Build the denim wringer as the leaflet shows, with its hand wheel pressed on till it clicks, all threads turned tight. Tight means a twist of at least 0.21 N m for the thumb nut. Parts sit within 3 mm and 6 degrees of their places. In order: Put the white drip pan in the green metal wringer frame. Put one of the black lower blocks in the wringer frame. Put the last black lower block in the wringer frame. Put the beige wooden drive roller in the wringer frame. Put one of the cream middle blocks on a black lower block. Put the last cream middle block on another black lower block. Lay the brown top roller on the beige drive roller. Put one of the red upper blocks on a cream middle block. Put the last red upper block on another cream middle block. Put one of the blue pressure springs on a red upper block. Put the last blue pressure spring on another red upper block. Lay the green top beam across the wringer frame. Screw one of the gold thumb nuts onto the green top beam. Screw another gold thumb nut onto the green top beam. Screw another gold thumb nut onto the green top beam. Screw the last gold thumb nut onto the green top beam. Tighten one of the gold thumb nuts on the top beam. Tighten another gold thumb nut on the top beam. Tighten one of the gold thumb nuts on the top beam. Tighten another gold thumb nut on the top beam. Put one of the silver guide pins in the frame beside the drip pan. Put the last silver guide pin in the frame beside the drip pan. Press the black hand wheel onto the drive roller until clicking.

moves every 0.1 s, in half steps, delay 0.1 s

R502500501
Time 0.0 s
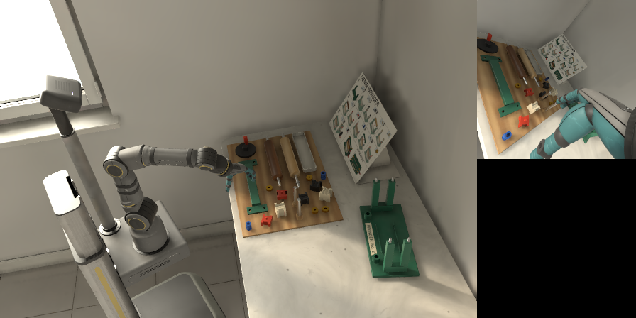C543 R458819560500600500588500548080t513490603i518589604m503590605e360779558

E504510
E513534
E523561
E528576
E525568
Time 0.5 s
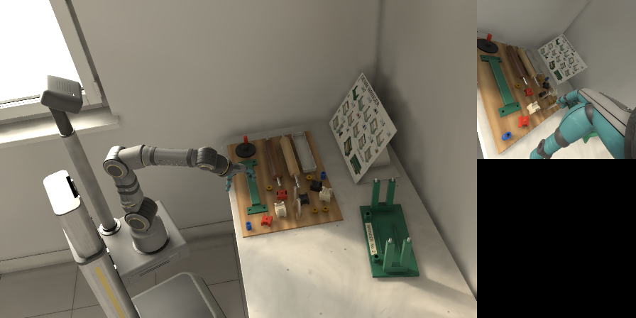C543 R458819560500600500588500548080t513490603i518589604m503590605e360779558

hold
hold
hold
hold
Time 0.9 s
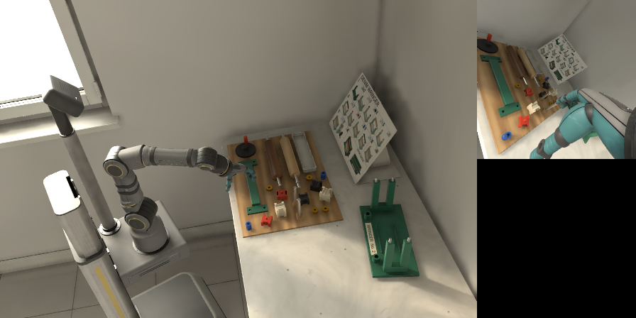C543 R458819560500600500588500548080t513490603i518589604m503590605e360779558

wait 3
R500498500
R500488500e500488500
R500474500e500474500
R503458499e500458500
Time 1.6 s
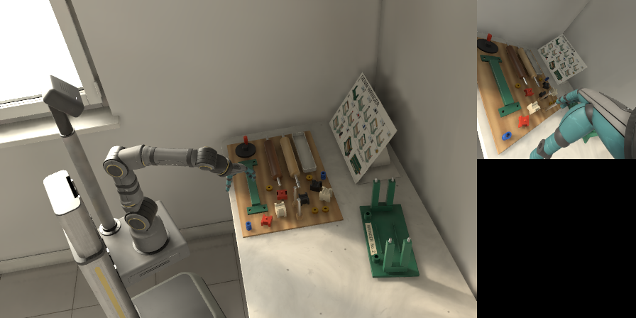C543 R458819560500600500588500548080t513490603i518589604m503590605e360778558

R503444499e502448501
R503434499e503444499
R502434501e500444500
R502438501e500444500
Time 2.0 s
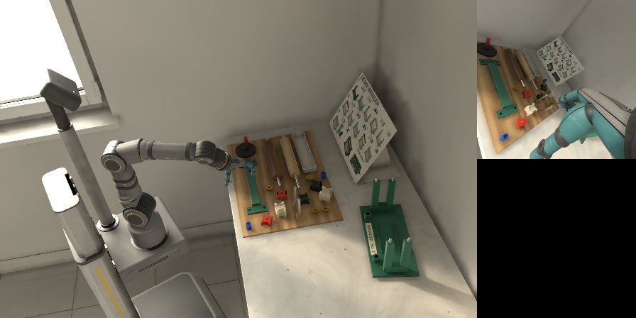C543 R458810560500600500588500548080t513490603i518589604m503590605e360771558

R502444501e500444500
R502444501e500444500
R500446500e500444500
R500446500e500444500
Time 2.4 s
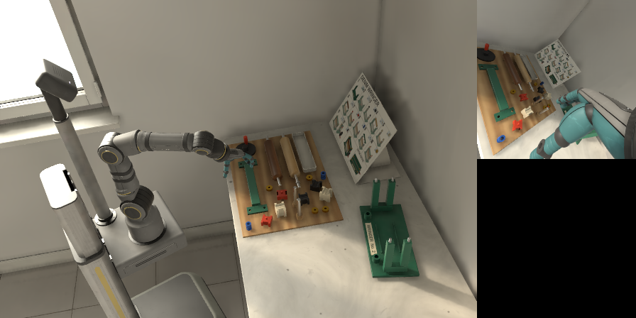C543 R458801560500600500588500548080t513490603i518589604m503590605e360762558

R501444498e500444500
R503444499e500444500
R503444499e500444500
R502446501e500444500
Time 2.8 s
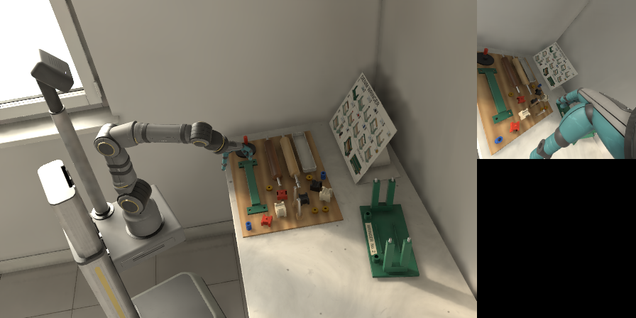C543 R458792560500600500588500548080t513490603i518589604m503590605e360753558

R502452501e500444500
R502462501e498450499
hold
hold
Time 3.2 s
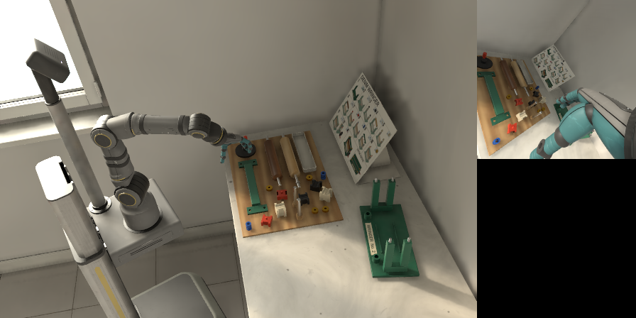C543 R458784560500600500588500548080t513490603i518589604m503590605e360744558

hold
hold
hold
B505500497
B514500493
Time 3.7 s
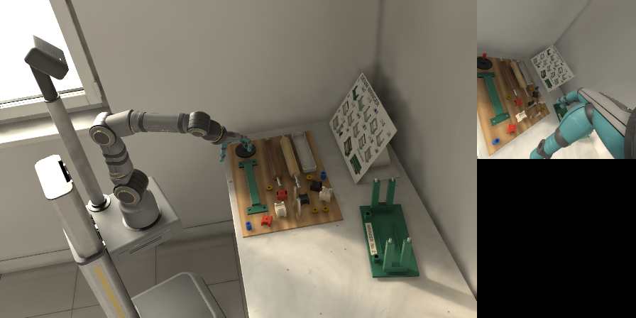C543 R458783560500600500588500548080t513490603i518589604m503590605e360742558

B525499488
B535498483
B544498477
B552497473
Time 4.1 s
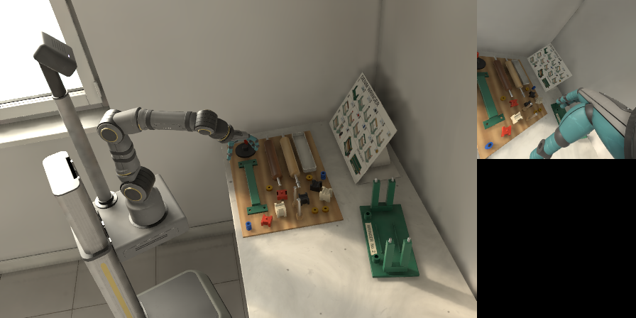C543 R466782560500600500589500545080t513490603i518589604m503590605e368742561

B559497469
B565496467
B569496464
B572496463
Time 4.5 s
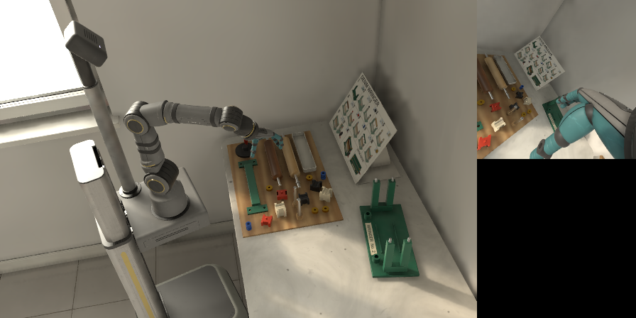C543 R487783560500600500593500537080t513490603i518589604m503590605e390742569

B573496462
B574495462
B572495462
B569496464
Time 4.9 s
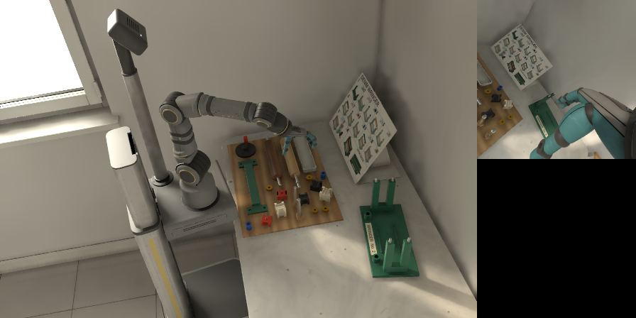C543 R515783557500600500596500527080t513490603i518589604m503590605e418742577

B563497467
B557497471
B550497474
B542498478
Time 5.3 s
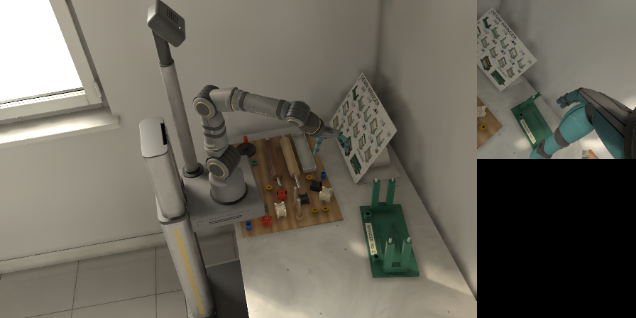C543 R539783552500600500598500518080t513490603i518589604m503590605e445742581

B533499483
B522499489
B512499494
hold
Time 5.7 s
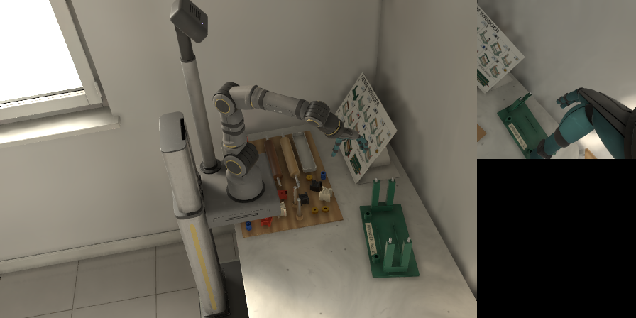C543 R552783549500600500599500513080t513490603i518589604m503590605e459742582

hold
hold
hold
hold
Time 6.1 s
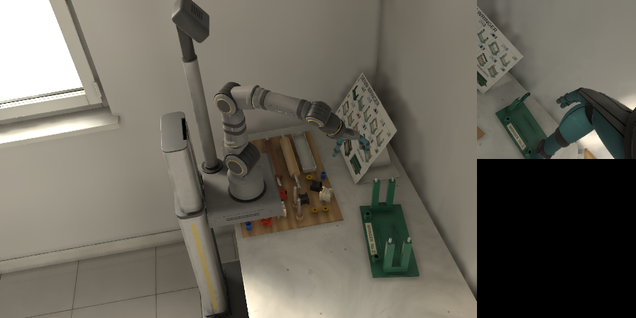C543 R552782548500600500599500513080t513490603i518589604m503590605e460742582

R500506516500490500500t500503501i500497501m500497500
R495512538500476498500t500505501i500495501m500495500
R490526572500452496500m500495500
R485538600502430496500t500505500i500495500m500495500
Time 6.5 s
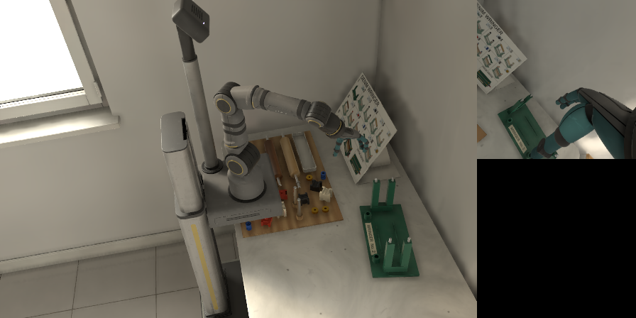C543 R552784551501600500598499519080t513493604i518585605m503586605e459742582

R482550626504414494500t500505500i500495500m500495500
R480558641504404494500t500502500i500499500m500499500
R477562653506402494500t500509501i500495501m500497500
R475566657506402496500t500503500i500499500m500499500
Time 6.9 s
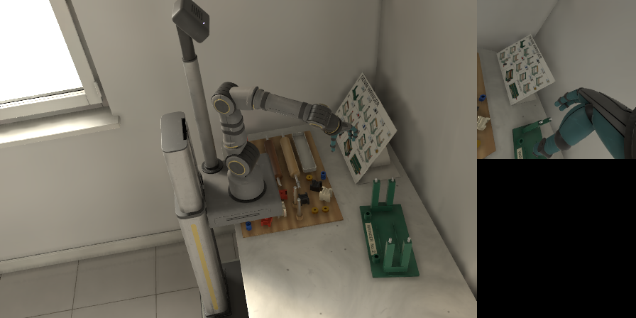C543 R549792571503600502579496561071t513498604i518581605m503582605e457742582

R475568659506404496500t500509501i500494501m500496500
R475570657506404498500t500497499i500501499m500499500
R473570655508404498500
R471572655508404500500
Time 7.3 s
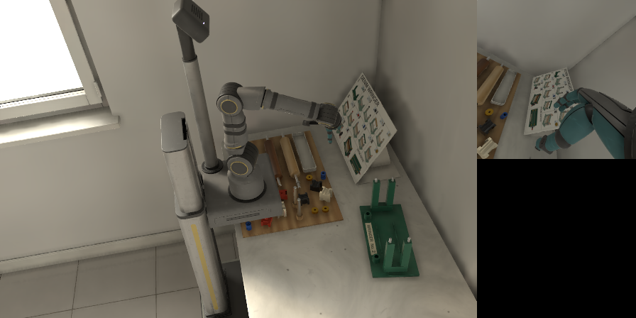C543 R545802597503600506536493593063t513503605i518577606m503579605e461742581

R470576653508404500500
R468580651508404500500t500499500
R468586647508402502500
R466590643510402502500
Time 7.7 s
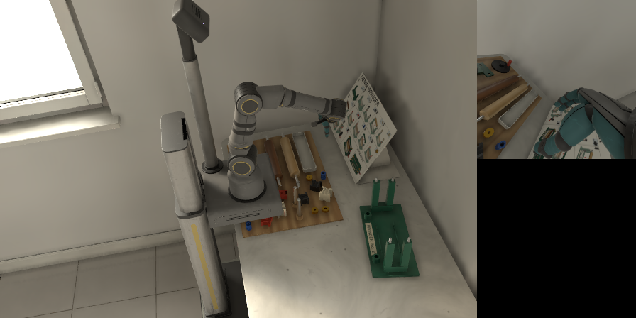C543 R540815622498599510483489598068t513499604i518579605m503580605e474743581

R464596637508400504500
R462602631508402504500
R460608623506400504500
R459616613506402506500
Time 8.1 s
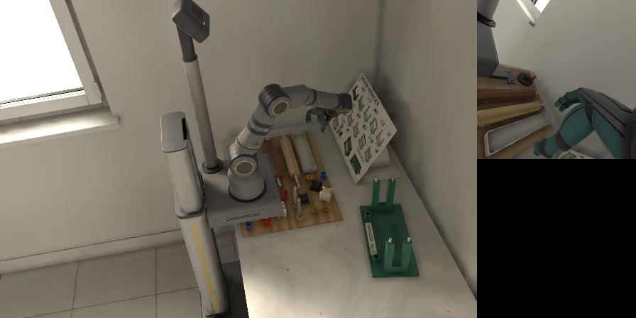C543 R535828641491599511439485578068t513499604i518579605m503580605e495751586

R459626599506400506500
R457636585504402506500
R462644565504406506500
R467642547502414506500
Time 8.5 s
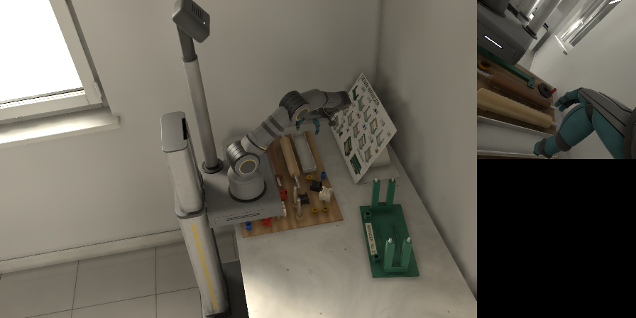C543 R528851660481598505406480527068t513499604i518579605m503580605e513771601

R477622527500432504500
R486594514500452502500
R494558504500474500500
hold
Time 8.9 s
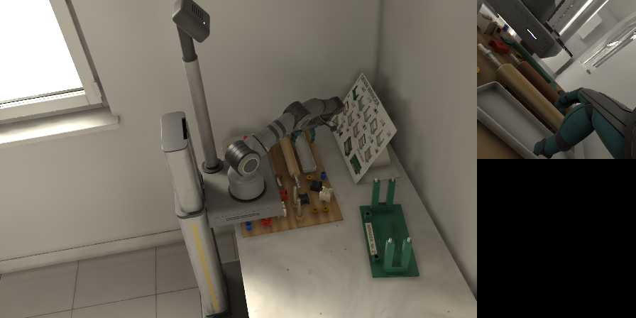C543 R524870665478597497403477491068t513499604i518579605m503580605e515794616

R500508500500496500500
hold
hold
hold
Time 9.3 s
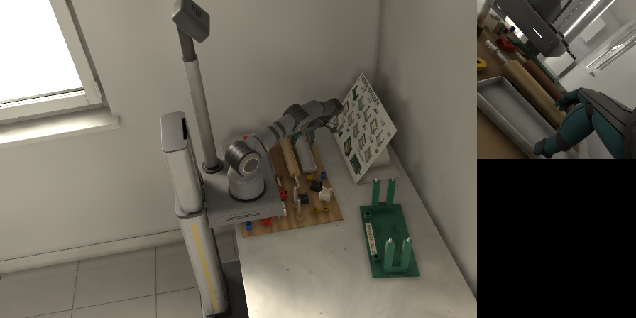C543 R524872665478597497403477488068t513499604i518579605m503580605e515798618

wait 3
R502498496
hold
hold
R500516492502500500500t500501500i500499500m500499500
R500534490
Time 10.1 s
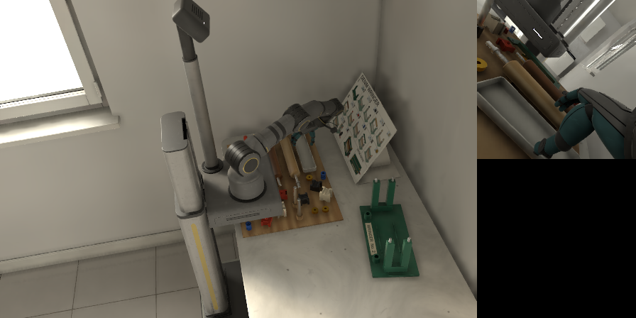C543 R524872665478597497403477488068t513499604i518579605m503580605e515798618

R500544488
R500542492
R500536494
R500530496
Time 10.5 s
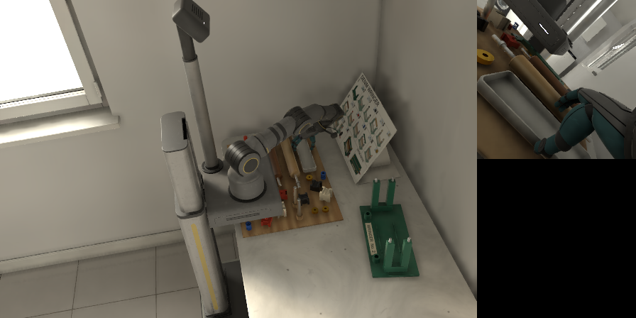C543 R524878664477597497403477488066t513500604i518579605m503579605e516801618

R500520498
hold
hold
hold
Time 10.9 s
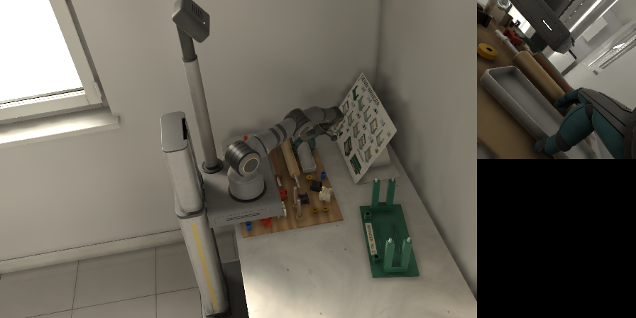C543 R524881663478597498403477488066t513500604i518579605m504578605e516804618

hold
hold
Rt500507500i500493500m500495500
hold
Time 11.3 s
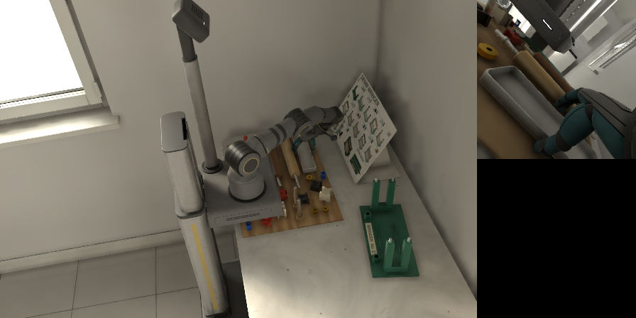C543 R524881663478598498403478488065t513500604i518578605m504578605e516804618

Ri500494500m500495500
Rt500507500i500494500m500495500
R498502498t500502500i500499500m500495500
Rt500503501i500499501m499500500
Rt500511500i500494500m500499499
Rt500519499i500488499m500496499
